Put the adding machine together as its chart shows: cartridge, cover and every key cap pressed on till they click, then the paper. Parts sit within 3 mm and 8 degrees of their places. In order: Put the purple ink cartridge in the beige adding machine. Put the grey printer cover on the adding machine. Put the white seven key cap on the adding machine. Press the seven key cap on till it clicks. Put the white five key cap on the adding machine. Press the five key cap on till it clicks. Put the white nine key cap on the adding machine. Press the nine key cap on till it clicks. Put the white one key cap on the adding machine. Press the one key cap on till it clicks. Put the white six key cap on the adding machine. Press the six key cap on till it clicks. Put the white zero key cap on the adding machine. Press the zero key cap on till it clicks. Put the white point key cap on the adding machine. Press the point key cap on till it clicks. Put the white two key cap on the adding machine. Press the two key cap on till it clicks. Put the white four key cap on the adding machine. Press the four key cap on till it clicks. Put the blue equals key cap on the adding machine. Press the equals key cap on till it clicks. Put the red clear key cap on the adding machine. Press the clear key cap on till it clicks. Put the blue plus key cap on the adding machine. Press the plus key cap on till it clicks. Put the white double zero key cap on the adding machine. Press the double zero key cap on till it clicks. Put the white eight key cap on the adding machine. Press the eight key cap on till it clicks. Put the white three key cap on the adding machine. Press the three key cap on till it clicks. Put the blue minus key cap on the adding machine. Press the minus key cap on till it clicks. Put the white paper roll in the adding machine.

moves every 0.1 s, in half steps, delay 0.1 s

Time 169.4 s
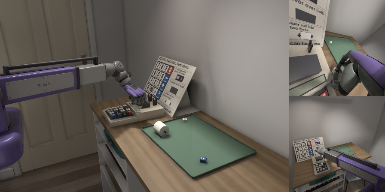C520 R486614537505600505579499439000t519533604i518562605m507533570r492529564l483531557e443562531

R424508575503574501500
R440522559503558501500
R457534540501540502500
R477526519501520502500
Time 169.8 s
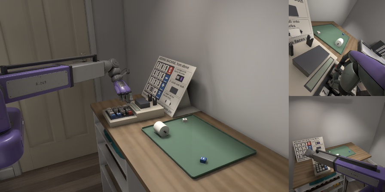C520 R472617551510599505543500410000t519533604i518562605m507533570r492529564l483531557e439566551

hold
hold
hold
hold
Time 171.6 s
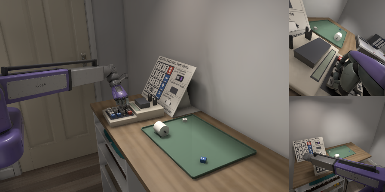C520 R470624553514599505539499408000t519533604i518562605m507533570r492529564l483531557e437571552

Rt498503497
hold
hold
Rt499502499i500497499
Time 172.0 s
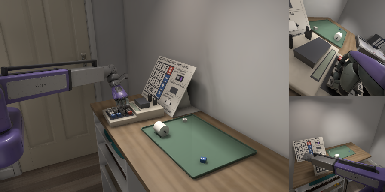C520 R470624552514599505539499408000t518533604i518562605m507533570r492529564l483531557e437571552

R499498498t501500500i500499500r500500501
R499496496t500499500i500501500r500500501
R499494496r500500499
R499490498t500498500i500502500r500500499
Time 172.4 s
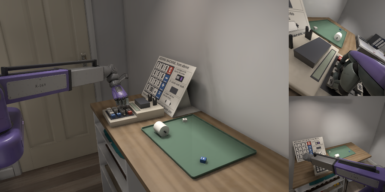C520 R470623552514599505539499408001t518532604i518562605m507533570r492529565l483531557e437571552

R500488500503500501500t500496500i500504500m500501507r500500503l499501504
R496488506508498504500t500493501i499507500m500501511l500500505
R494488513515498507500t499494500i499507500m500502511r499501509l500501509
R491492516520498508500m499503508l500500505
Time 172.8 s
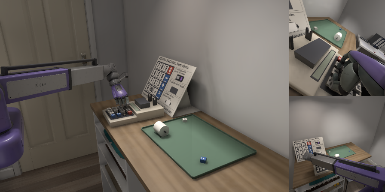C520 R469622554512599509540503408009t518526605i518568605m507533578r492529568l482531561e437568551

R493498515520498508500m499502506r499502506l500500506
R494516508512498504500m500501503r500501503l500500505
R499530503m500501502r500501503l500501505
R498524501m500501502l500501502
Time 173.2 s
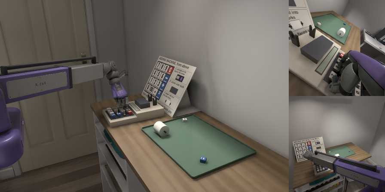C520 R468623557508598519541514410013t517524604i518570604m506536585r492531576l482531568e437568549

Ri499502503l500501502
Ri498504505
Ri498505506
hold
R499504503i498506507
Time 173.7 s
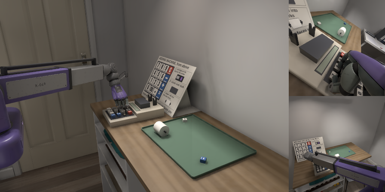C520 R468624556509598519541514410013t517524604i518568602m506536586r492531578l482532570e437569549

R499486503
R501468502503498501500i498507507
R507454495503496501500i498505504
R530452483499488503500i500499499
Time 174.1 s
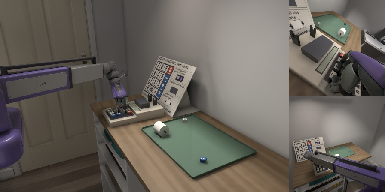C520 R469618557507598520542515410017t517524604i516575609m506536587r492531578l482532570e437563548

R564462471495474504500i501496496
R596474460493460505500
R615488454491452503500
R620494450488450502500
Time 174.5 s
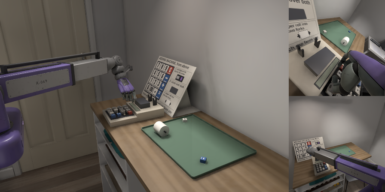C520 R483613551500599516559513421015t517524604i517572606m506536587r492531578l482532570e451559540

R624498448487448500500
R624498448489446500500
R624498448489448498500
R622504449489448498500
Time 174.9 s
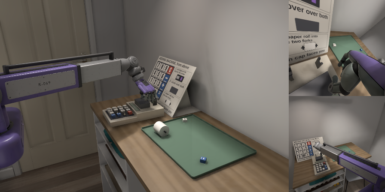C520 R509613541494600506585508447015t517524604i517572606m506536587r492531578l482532570e471559529

R622516449490448495500
R622538449490448495500
R622564449491448493500
R605572455491454493500
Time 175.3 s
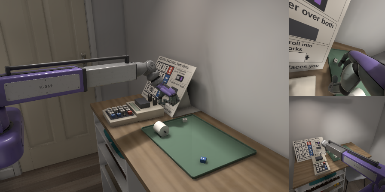C520 R534619530495600496598504481015t517524604i517572606m506536587r492531578l482532570e491567517

R577562465494466494500
R545538478498480494500
R519516487
R503502497
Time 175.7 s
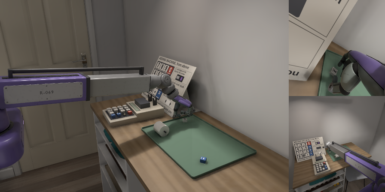C520 R549630524500600491600501502015t517524604i517572606m506536587r492531578l482532570e500575510

hold
R497498499500500500500
hold
R499498498
R500500500i501498500
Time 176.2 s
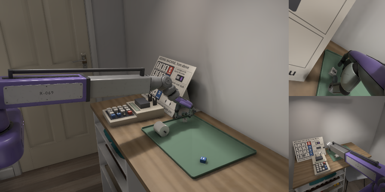C520 R549630524500600491600500503015t517524604i517572606m506536587r492531578l482532570e500576510

R498510501t500504500i501495500
R498516501500502500500
R497514499t500504499i500495499
Rt500503500i500495499
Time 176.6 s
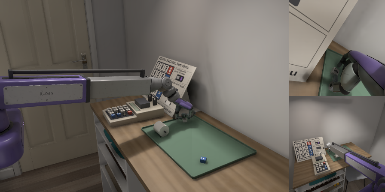C520 R549633525500600491600500502009t517528604i518567605m506536587r492531578l482532570e500578511

Rt500502500i500495499
R499496498t500502500i501495499
Rt500503500i500498500
Rt500501499i500498499
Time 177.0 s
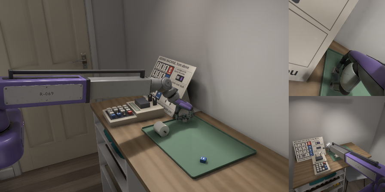C520 R549633525500600491600500502004t517530604i518562605m506536587r492531578l482532570e500578511

Rt501503498i501496498m500498496r500499496l501500497
Rl502499496
Rt500504499i501495498m500498496r500499496
Rm500498496r500499496l501499496
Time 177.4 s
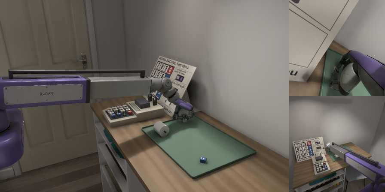C520 R549633525500600491600500502002t518531604i519562605m506534582r492530575l483531566e500578511

R499490498t500503498m500498496r500499496
R495482498502498499500m500499496r500499496l501500497
R479468501502488499500t500504498i501495498m500499496r500499496l501500498
R455454505502474499500t500504498i501494497m500499496r500499496l501500497
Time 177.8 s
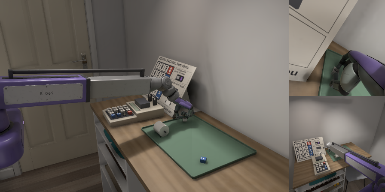C520 R547630525500600492600500505000t518532604i519561605m506533578r492529571l483531562e499575510

R423438510504452501500m501499496r500499496
R397432515507436502500m501499496r500499496l500500497
R383450516508428504500
R379472517508424504500t499504497m500500497r500500497l500501498
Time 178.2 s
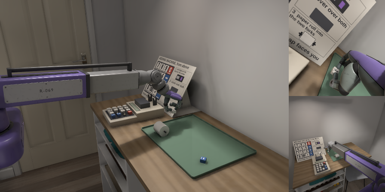C520 R525617529502600496586500551000t519532605i519561605m507531573r492528566l483530558e483565501

R381490516508424506500
R383496517507424508500
R379498519507424508500m500501498r500501498
R381498518505424509500
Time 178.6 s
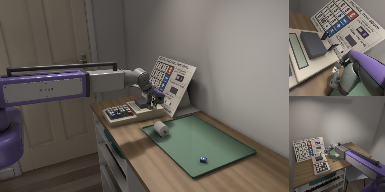C520 R503617532500600500554500584000t518532605i519561605m507532571r492528565l483531557e470564493

R379498519505422509500
R382498520503424509500
R382500520501424510500
R384500519501426510500
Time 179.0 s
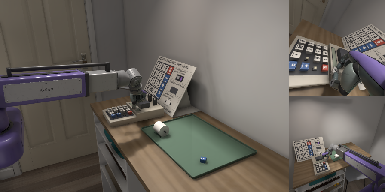C520 R478617537496600500502500600000t518532605i519561605m507533570r492529564l483531557e463564494

R396498517500434511500
R412500514499444509500
R446510508500464506500
R477520502499484504500
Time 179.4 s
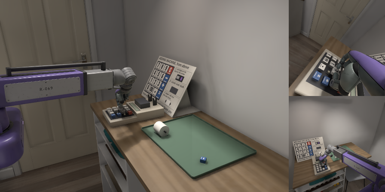C520 R460618540492600497464500593000t518532605i519561605m507533570r492529564l483531557e459565500

R496514499
R499504498501498502500
hold
hold
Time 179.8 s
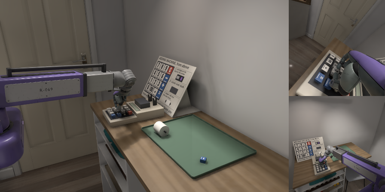C520 R460620540491600497462500593000t518532605i519561605m507533570r492529564l483531557e459567501

R501506497499502504500
R501512497498502507500
R501514497
R499512496
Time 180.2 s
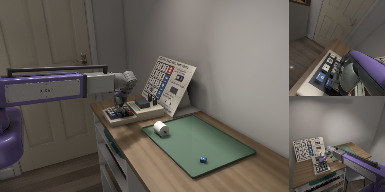C520 R460622540488599496463499593000t518532605i519561605m507533570r492529564l483531557e461569501

R499508496
R499504498
R499504498
R499504498
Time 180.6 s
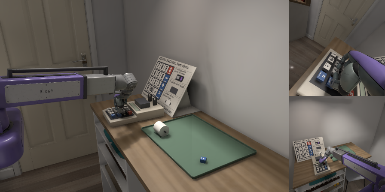C520 R460624540488599496463499593000t518532605i519561605m507533570r492529564l483531557e460571501

hold
hold
Rt499502499i500497499
R499498498t501500500i500499500r500500499
R499496498t500499500i500501500r500500499
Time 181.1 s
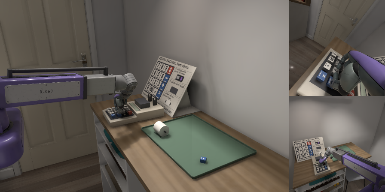C520 R460624540488599496463499593000t518532605i518562605m507533570r492529564l483531557e460571501

R499494498r499500500
R499492498t500498500i500502500r499500500
R501488496t499496500i499505500m500501507r500500503l500499504
R502488489493498498500t499493501i499507500m499501511l500500504
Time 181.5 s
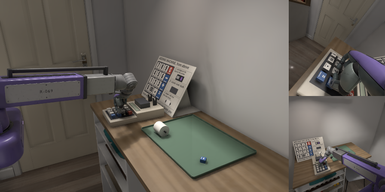C520 R460623540488599496463499593002t518531605i518563605m507533570r492529565l483531557e460570501

R506488481485498495500t499494499i499507500m499502511r500502508l500501507
R508492480480498492500m499503508r499501507l500500505
R506500481480498492500m500502506r499501504l500501508
R502516487488498496500m500501503r499501503
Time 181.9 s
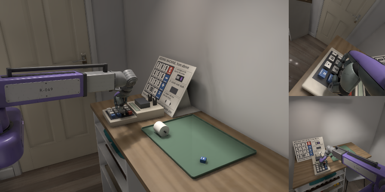C520 R461622536492599486462510592014t517524604i517571605m506535583r492530573l482531564e460566503

R500530494495498498500m500501503r500501503l500501505
R501524497r500501503l500501502
R501518496i499502503l500501502
Ri499504505l500501502
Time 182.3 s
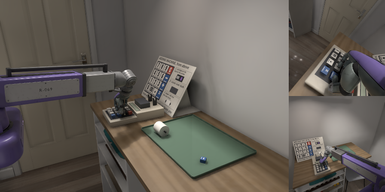C520 R461624536494598482461514591013t517524604i518568601m506536586r491531578l482532569e460568504

Ri498505506
Ri498506507
R502504493i498506508
R502486493i498507508
R505474490497504499500i498507507
